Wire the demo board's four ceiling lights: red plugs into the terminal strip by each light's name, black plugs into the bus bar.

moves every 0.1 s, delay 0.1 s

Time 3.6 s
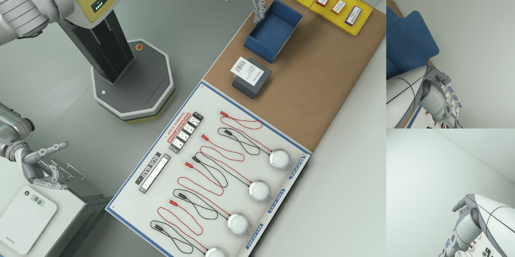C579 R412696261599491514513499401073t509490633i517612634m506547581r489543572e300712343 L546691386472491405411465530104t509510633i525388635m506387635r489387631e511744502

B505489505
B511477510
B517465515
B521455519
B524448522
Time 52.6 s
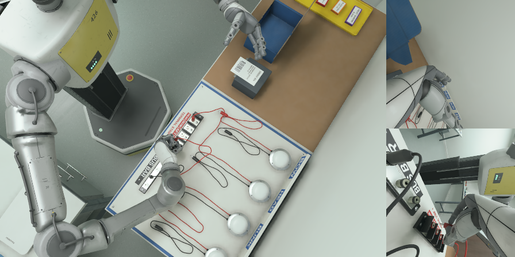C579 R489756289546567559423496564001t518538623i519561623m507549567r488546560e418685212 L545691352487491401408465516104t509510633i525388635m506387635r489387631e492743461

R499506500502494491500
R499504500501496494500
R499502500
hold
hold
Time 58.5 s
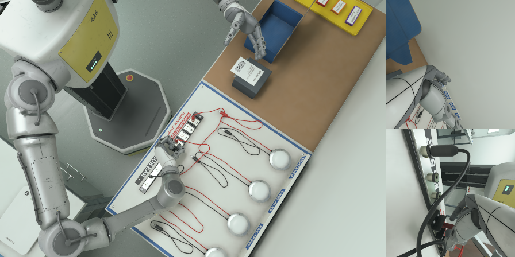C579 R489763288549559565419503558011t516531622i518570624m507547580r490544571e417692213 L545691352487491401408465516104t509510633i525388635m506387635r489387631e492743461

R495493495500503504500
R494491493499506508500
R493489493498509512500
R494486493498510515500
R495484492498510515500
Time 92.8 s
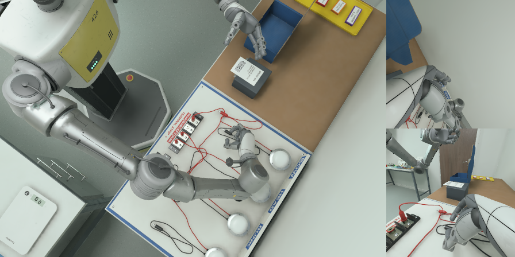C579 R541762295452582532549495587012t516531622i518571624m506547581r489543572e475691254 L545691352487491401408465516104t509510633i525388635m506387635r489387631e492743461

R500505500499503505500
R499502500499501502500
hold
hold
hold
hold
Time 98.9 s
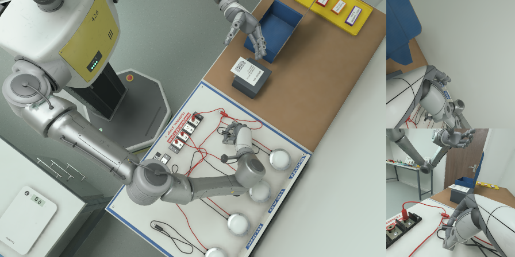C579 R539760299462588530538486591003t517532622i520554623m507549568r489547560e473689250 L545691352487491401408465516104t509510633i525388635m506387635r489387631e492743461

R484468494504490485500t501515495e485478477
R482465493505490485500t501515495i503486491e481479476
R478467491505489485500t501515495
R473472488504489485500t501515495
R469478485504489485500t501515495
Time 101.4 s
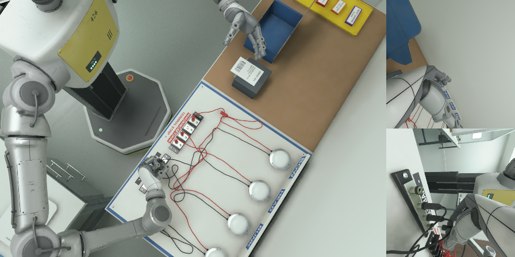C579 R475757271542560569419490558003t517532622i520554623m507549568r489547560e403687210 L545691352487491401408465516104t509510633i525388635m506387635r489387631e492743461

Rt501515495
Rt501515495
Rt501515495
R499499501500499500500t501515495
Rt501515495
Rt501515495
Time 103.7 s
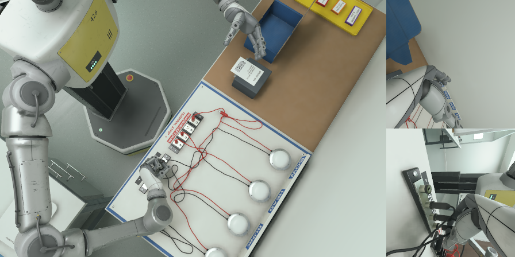C579 R475760271542560568419490558003t517532622i520554623m507549568r489547560e404689211 L545691352487491401408465516104t509510633i525388635m506387635r489387631e492743461

Rt501515495
R500501500t501515495
Rt501515495
Rt501515496
Rt501515496
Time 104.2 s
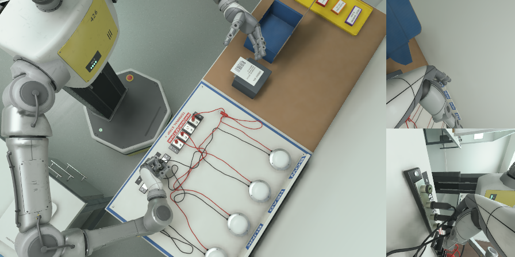C579 R475760271542560568419490558003t517532622i520554623m507549568r489547560e404690211 L545691352487491401408465516104t509510633i525388635m506387635r489387631e492743461

R499501501t502521492i504481486m500500501r500499501
R499503501t504533485i507471475
R499505501t505539480i509467468
R500506500t505540479
R499508500t505539479
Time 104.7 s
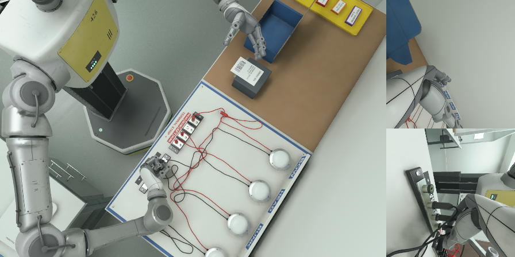C579 R476761271542560568419490558002t517533622i520554623m507549568r489546561e404690211 L545691352487491401408465516104t509510633i525388635m506387635r489387631e492743461

R498510501t505539479i509466467m500500499r500500499
R498510502t505538479
R498508501t505538479
R498507501t505538479
R498504502t505537479
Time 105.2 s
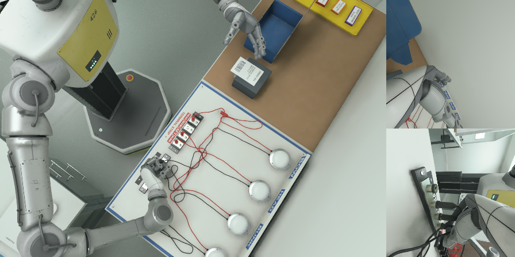C579 R476763271542560568419491558001t517535622i520556623m507549567r489546560e405691211 L545691352487491401408465516104t509510633i525388635m506387635r489387631e492743461

R497501502t505537479
R498500502t505537479
R498498502t505537479
Rt505537479
Rt505537478
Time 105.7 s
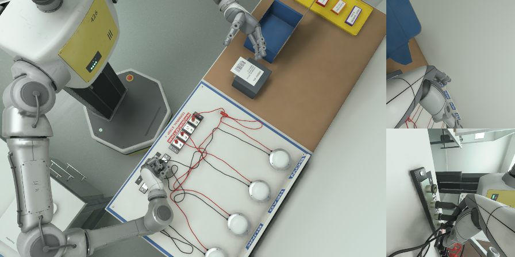C579 R476762271542560568419491558001t517535622i520556623m507549567r489546560e404691211 L545691351487491401408465516104t509510633i525388635m506387635r489387631e492743461

Rt505537478
Rt505537478
Rt505537478
Rt505537478
Rt505536480i509466469m500500501
Rt502525488i505477482m500499504r500499503
R498499502t500507497i500499496m500498507r500497507
Rt499497500i498514500m499498510r500496508
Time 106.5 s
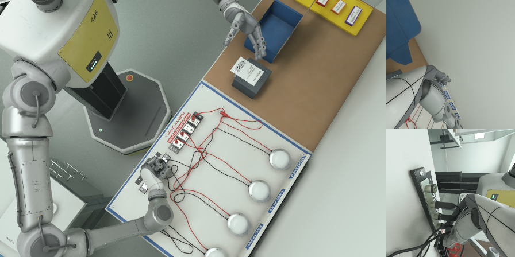C579 R476762271542560568419490558001t517535623i520556623m507549569r489546561e404691211 L545691352487491401408465516104t509510633i525388635m506387635r489387631e492743461

Rt500496500i498516501m499499509r500498507
R498500501t499495500i498516502m499500507r500500505
Ri499505501m500501505r500501503
Ri500499500m500501504
Rt500501500
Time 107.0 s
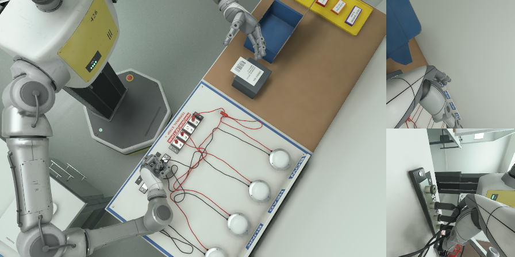C579 R475762271542560568419490558014t516530622i518573624m506547580r489543571e404691211 L545691352487491401408465516104t509510633i525388635m506387635r489387631e492743461

hold
hold
hold
R499499500
R497496497
R495492493m501500500
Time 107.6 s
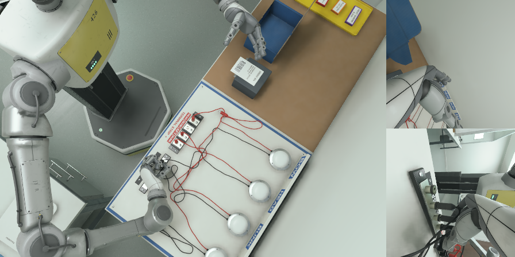C579 R475762271542560568419490558012t516531622i518571624m506547582r489543571e404691211 L545691352487491401408465516104t509510633i525388635m506387635r489387631e492743461

R493489490500501502500
R492485488499503505500m500500499
R492480486497506510500m500500498
R493476485496509514500
R496473485496510516500m500500499
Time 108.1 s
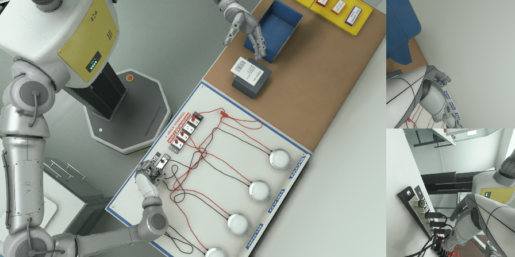C579 R471753263538568562427482565011t517531622i518570624m507547580r489543571e399682210 L545691352487491401408465516104t509510633i525388635m506387635r489387631e492743461

R499472483496510516500
R500476479496510516500
R501483476496510516500
R501490473496510516500e506489500
R502495471495510515500
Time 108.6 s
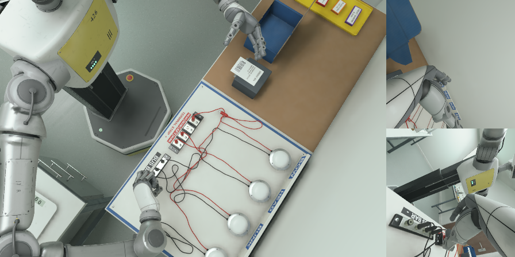C579 R471743252527581551446469578011t517531622i518570624m507547580r489543571e398674209 L545691352487491401408465516104t509510633i525388635m506387635r489387631e492743461

R502498470495510515500
R502499470495510516500
R502499470495510516500
R502500471495510516500
R502500471495510516500
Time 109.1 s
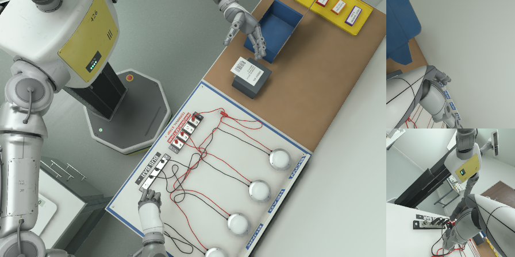C579 R472743234510591540473464589011t517531622i518570624m507547580r489543571e402672209 L545691352487491401408465516104t509510633i525388635m506387635r489387631e492743461

R502500470495511516500
R502500470495510515500
R502502471495510515500
R502505472495510516500
R502510473495510516500
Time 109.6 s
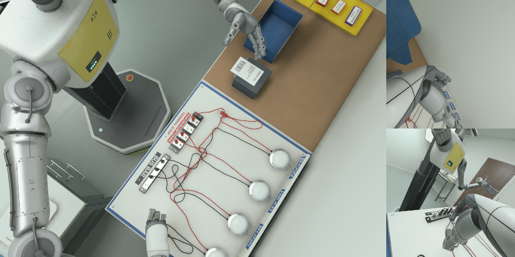C579 R472744217489594533502467595011t517531622i518570624m507547580r489543571e410673210 L545691352487491401408465516104t509510633i525388635m506387635r489387631e492743461

R503516478495510516500
R503521483494510516500
R502523488494509516500
R501522492495510516500
R501520494495510516500
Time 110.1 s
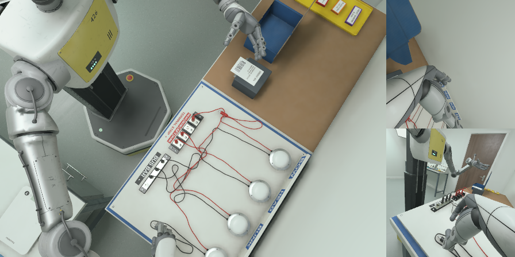C579 R473754206466589529529480594011t517531622i518570624m507547580r489543571e423683214 L545691351487491401408465516104t509510633i525388635m506387635r489387631e492743461

R501518495495509515500
R502514497495509514500
R501512498495508513500
R500509498497505509500
R499505499498503505500
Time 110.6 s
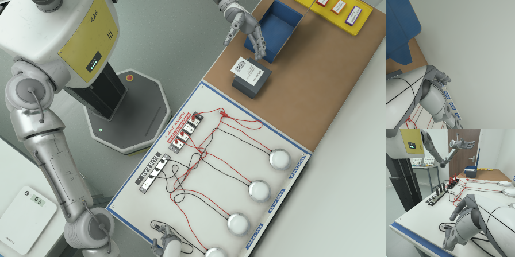C579 R473763203448580530547498588011t517531622i518570624m507547580r489543571e434695220 L545691352487491401408465516104t509510633i525388635m506387635r489387631e492743461

R498502501
hold
hold
hold
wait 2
R499505509
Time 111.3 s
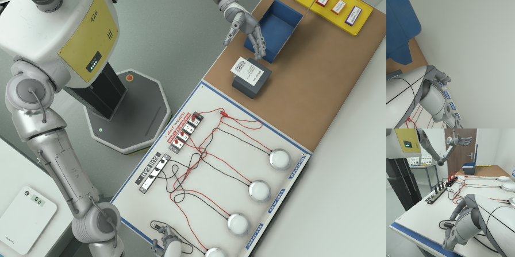C579 R473764202447579530549500587011t517531622i518570624m507547580r489543571e437700223 L545691352487491401408465516104t509510633i525388635m506387635r489387631e492743461

R500511515
R499514516
R499515513500501500500
R500513508
R500510504
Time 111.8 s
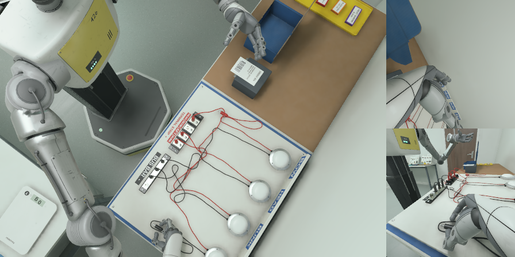C579 R474771208446579530549500587011t517531622i518570624m507547580r489543571e434700221 L545691352487491401408465516104t509510633i525388635m506387635r489387631e492743461

R499505503
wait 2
Rt500500501i499502501
Rt500501501i499500501
Rt501504501i500497501
Ri500496501
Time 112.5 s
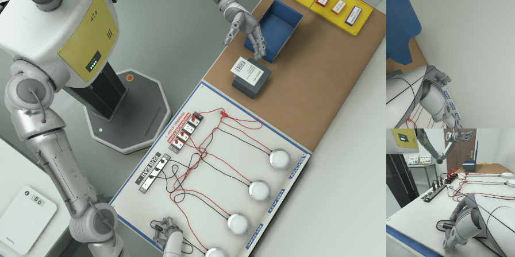C579 R474772209447579530550500587011t517531622i518569623m507547580r489543571e435701222 L545691352487491401408465516104t509510633i525388635m506387635r489387631e492743461

Rt501505500i500496500
Rt501505500i500501500
Rt501505500
Rt501505500
Rt501504500
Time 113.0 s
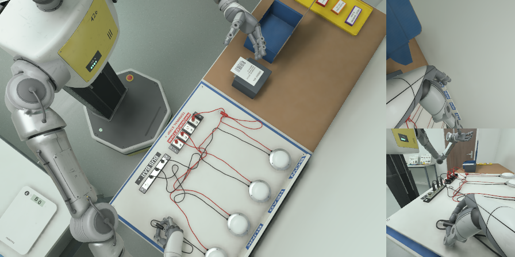C579 R474773209447579531549500587003t518538622i519568623m507547580r489543571e435701222 L545691352487491401408465516104t509510633i525388635m506387635r489387631e492743461

Rt501504500
Rt501504500
Rt501504500i499501501
Rt501504498i500496499m500500499r500500499
Rt501510496i501490497m500500496r500500497
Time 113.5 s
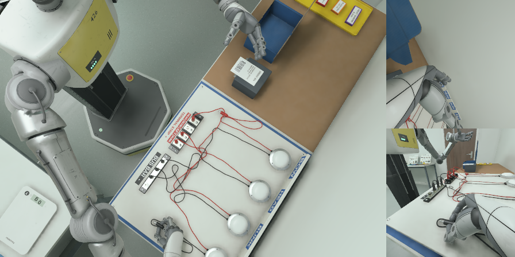C579 R474773209447579531550500587000t518543622i519569623m507547580r489543571e435702222 L545691352487491401408465516104t509510633i525388635m506387635r489387631e492743461

Rt501514493i502485494
R497501500t501513494m500500497r500500497
R497498500t501513494m500500497r500500497
R497495500t501513494m500500497r500500497
R496488501501498496500t501513494m500500497r500500497
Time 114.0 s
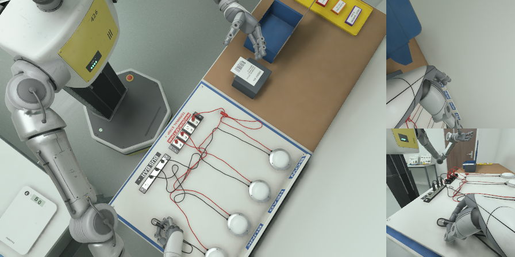C579 R474772209447579530549500587000t519544622i519566622m507547575r489543567e435701222 L545691352487491401408465516104t509510633i525388635m506387635r489387631e492743461

R496481504502495492500t501509496i501492497m500500497r500501497e489475487
R496477506502493490500t501508497i501493498m500500497r500501497
R496477507502493489500t501509496i501491497m500500497r500501497
R498484505502495492500t501508497i501492498m500500497
Rt501510496i502491496m500501497r500501498
